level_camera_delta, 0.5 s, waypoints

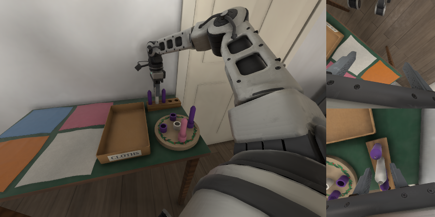R -35 273 538, 0 100 0, -25 0 97, 43. L -346 111 35, 0 100 0, -73 0 -68, 110. Base. Head -43 36. Camera 1116, 0 58 81, 100 0 0

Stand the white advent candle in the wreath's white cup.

R500502500500500500494 B500500500 E501500
